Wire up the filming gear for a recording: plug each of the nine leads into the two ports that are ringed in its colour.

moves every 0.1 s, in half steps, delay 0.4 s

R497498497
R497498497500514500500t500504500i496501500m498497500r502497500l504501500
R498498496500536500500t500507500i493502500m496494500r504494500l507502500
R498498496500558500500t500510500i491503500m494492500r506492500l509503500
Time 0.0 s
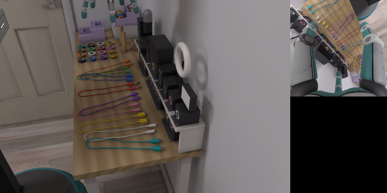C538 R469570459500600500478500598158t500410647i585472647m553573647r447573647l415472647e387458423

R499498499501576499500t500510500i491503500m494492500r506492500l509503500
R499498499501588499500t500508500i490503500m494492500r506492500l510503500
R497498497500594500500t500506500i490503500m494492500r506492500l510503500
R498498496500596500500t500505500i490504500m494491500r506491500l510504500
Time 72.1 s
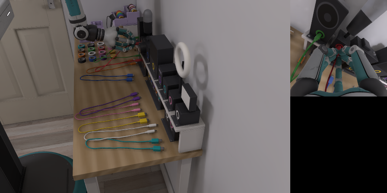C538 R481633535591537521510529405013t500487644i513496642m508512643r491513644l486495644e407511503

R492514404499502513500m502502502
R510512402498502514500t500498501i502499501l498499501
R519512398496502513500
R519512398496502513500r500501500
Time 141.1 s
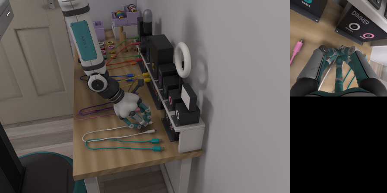C538 R496665424560580503480519404009t500487644i511496644m507510644r494512645l488495644e434515426

R507486498501492493500
R515474498502486486500
R525478499502482483500
R534486501502482483500
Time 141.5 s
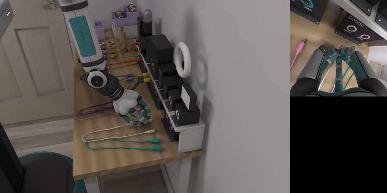C538 R497662424560580503480519404009t500487644i511496644m507510644r494511645l488495644e434514426

R534494504502486486500
R526500504501490490500
R513500504
hold
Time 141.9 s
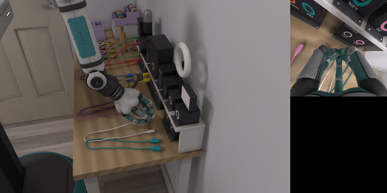C538 R501658424567574511493521403009t500487644i511496644m507510644r494511645l488495644e433515423

R497498500501500499500
hold
R499498499
hold
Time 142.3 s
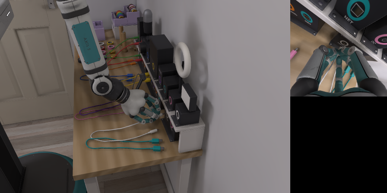C538 R507658425570569515500522402009t500487644i511496644m507510644r494511645l488495644e434517422

hold
R503502497500502500500
R507506495
R507504498
R506500500
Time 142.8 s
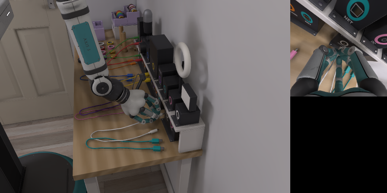C538 R506658425571569516500523403009t500487644i511496644m507510644r494511645l488495644e434517422

hold
R500500500
R506500503
R511498502500500497500
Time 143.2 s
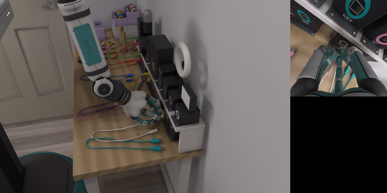C538 R508659424571569515499523403009t500487644i511496644m507510644r494511645l488495644e434519422

R507494501502500489500
R503490500505500480500
R500490500504500474500
R500488500506500473500
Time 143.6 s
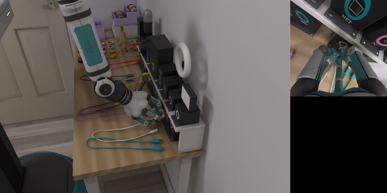C538 R509660425571569515499523403009t500487644i511496644m507510644r493511645l488495644e435520422

R499488501506500473500t500499501i501500501m501501501r501499499l500501500
R499490501504500477500
R497494500504500487500
R499496499t500502499i498501499m499498499r502497498l502502499
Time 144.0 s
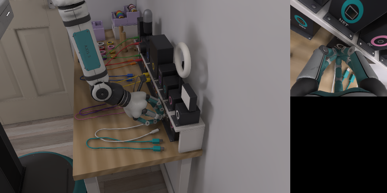C538 R510658425580557517502525403009t500487644i510496644m506510644r492511645l488495644e435524420

Rt500503499i497501498m498497498r503496498l504502498
Rt500503499
Rt500500501i501500500m501500500r501499500l500501500
R497500500499500499500t500499500
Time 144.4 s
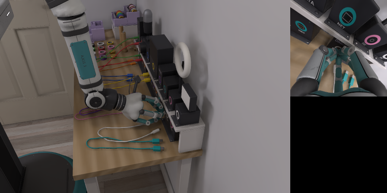C538 R510656425587545519506528404011t500486645i511496645m507511645r492511645l488495645e436528419

R493502499501498493500t500498501i502500501m501502501r499501501l498500501
R486504498503498484500t500497500i503499501m502502501r498502501l497499501
R486506498506500478500t500493501i507498502m504506502r496506502l493498502
R490510499506500476500t500497501i504499502m502503502r498503502l496499502
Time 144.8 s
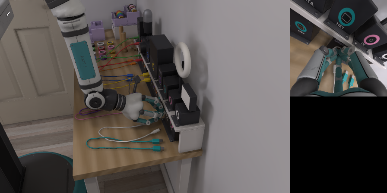C538 R510656425587545519506528404008t500488645i511496644m507510644r493510644l489496644e436528418

R496512499504500477500t500495501i505498501m503505501r497505501l495498501
R500514500504500477500t500498500i502499500m501502500r498502500l498499500
R507510501503498484500i502499500l498499500
R509506502t500502500i499500500m499499500r501498500l501501500
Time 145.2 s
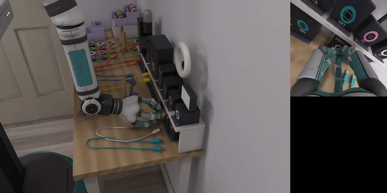C538 R508657424592534520510530405018t500482646i516495646m510514646r490514646l484495646e436537416

R509502502t500502499i497501499m499498499r502497499l503501499
R506500503t500511494i484505491m491487492r510486491l516505491
Rt500502500i498501500m499499500r501498500l502501500
R500498500t500501502i500500502m500500502r501499502l501500502
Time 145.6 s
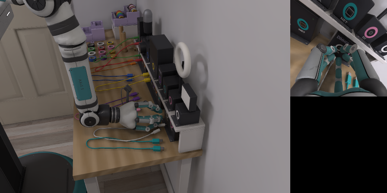C538 R510659424595521522515530406024t500480646i519494646m511516646r488516647l481494647e436546415

Rt500499503i502500504m501501504
R500498500t500503501i498501501r501499501l502501501
R501498501t500502499i498501499m499498499r502498499l502501499
Rt500511494i485505491m490487490r510486490l516505491
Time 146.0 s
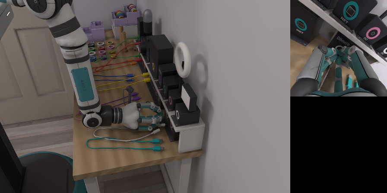C538 R511660425595521522515530406009t500486644i511496643m507510643r493509643l489496643e436546416

R504498501t500501500i500500501m499499500r500499500l500501500
R507498501t500501500i499500500m499498499r501499499l501501499
R509498502i499500499m498498499r501498499l502501499
R509496502t500502499i497501498
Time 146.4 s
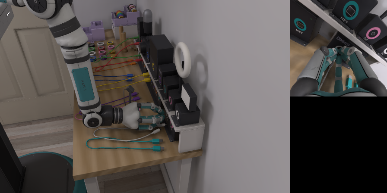C538 R511660425595521522515530406009t500487646i511496646m508511646r493509646l488496646e436546416

R509496502t500502499
R509498502
R507498504
R510498504t500505498i493502497m495494496r505494496l507503496
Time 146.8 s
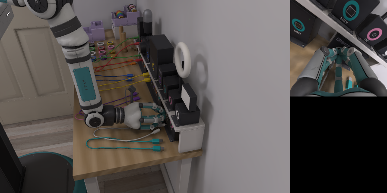C538 R513660425595521522515530406007t500488646i510496645m507510646r494509646l489496646e436547417

Rt500514492i481506487m488483486r512483486l520507486
Rt500522485i471509475m482474475r519474474l530510475
Rt500521485i471509475m482474475l530510475
Rt500519487i474508478m483476477r517476477l527509477
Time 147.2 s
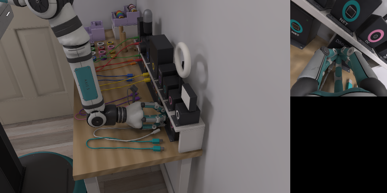C538 R515660426595521522515531406006t500488645i510497645m507510646r494508646l489496646e436547417

Rt500518487m483477478r516477478
R497494497496502510500t500512491i481506485m487483484r512483484l520507484
R486492495494502524500t500500498i497501496m497496495r502497495l504502495
R473492494494500530500t500490502i511496502m505507502r493509502l490497502
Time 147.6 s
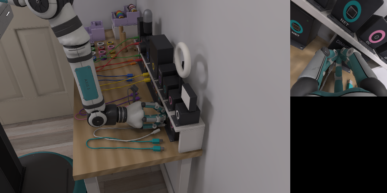C538 R515660426595521522515531406001t500491644i507498644m506508644r496506644l492497644e436547418

R466492493493500532500t500489503i512496503m506509503r492510503l489497503
R467492495492500530500t500492502m505507502
R470492494492500530500m503504501l495499501
R470492494493500532500
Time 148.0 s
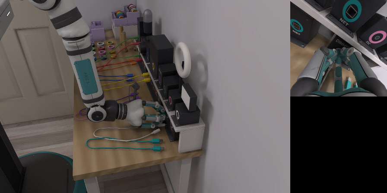C538 R512660425591535521510529405008t500487644i510497644m507510644r494509644l489496644e436538417

R470492494493500532500r500501500
R470492494493500532500
R470494494493500532500
R469494496493500532500
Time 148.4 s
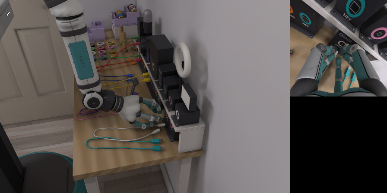C538 R505659424581557518504525403025t500479646i519494646m512517646r488516647l481494646e435524418

R471492496493500532500
R471492496493500529500
R473494497494500527500
R483496498497500519500
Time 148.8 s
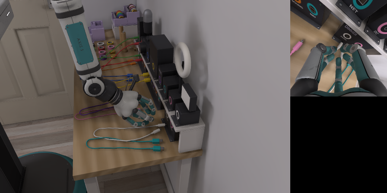C538 R498658423565575514498520402025t500479646i520494647m512517646r488517647l480494646e432513420

hold
R497498500499500501500
R497498500
hold
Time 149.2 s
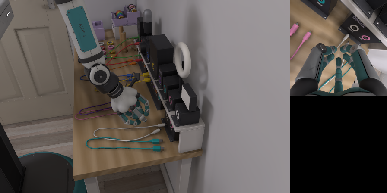C538 R493658422550586511495516401025t500479646i520494647m512517646r488517647l480494646e431508422

hold
R511506502500506500500
R526516504501512499500
R533522505501516499500
R536522505500516500500
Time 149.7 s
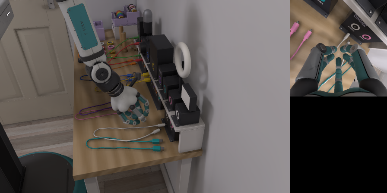C538 R492658422549587510495515401025t500479646i520494647m512517646r488517647l480494646e430507423

R531524504500514500500
R523526504500512500500
R514522502500508500500
R510518501
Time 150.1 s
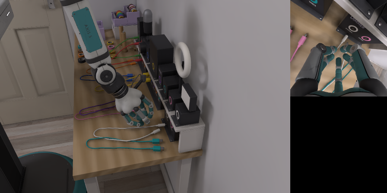C538 R498662422550586506486515402025t500479646i520494647m512517646r488517647l480494646e433513426

R503514500
R499508499t500501500i499501500m499499500r501499500l501500500
Rt500502499i497501498m498497498r501497499l502501499
R497504500t500504498i494502497m496495497r502495498l504502498
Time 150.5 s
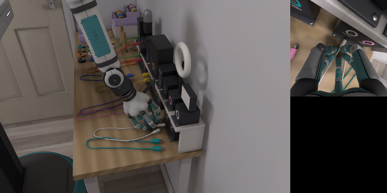C538 R503667423550587503478515404025t500479646i520494647m512517646r488517647l480494646e436519428

R497504500t500504498i493502497m496494497r503495498l505503498
R496504499i496501499m498497499r501498499l502502499
R496502499i497501499m499498499r501498499l502501499
R496502499i499500500r499500500l500501500
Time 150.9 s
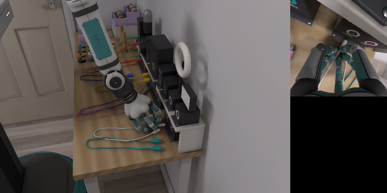C538 R504669423550587503478515404021t500481646i518494646m511515646r491514645l483494645e436520428

R496502499t500501500i499500499r500499500l500501500
R496502499m499499499l500502500
Rt500501500i499501499
Rt500501500r499499500
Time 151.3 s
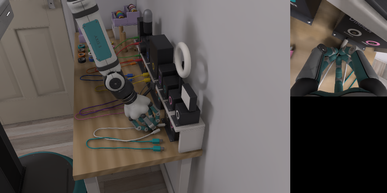C538 R503670423550587503478515404012t500484644i513496644m508511644r493511643l488495643e436520427

Rr499499500
Rm498499500l500502501
Rt500501500i499501500
R494500500
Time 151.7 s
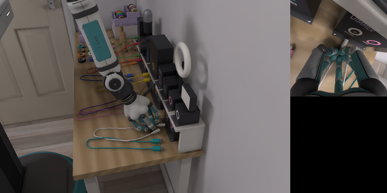C538 R503670423550587503478515404010t500485644i512496643m508510643r494510643l489495643e436520427

R490500499i498501500m498498499l500502500
R483500498t500502499r500498500l500502500
R474500498
R469500499
R466500499m498498499l501502500
R466500496
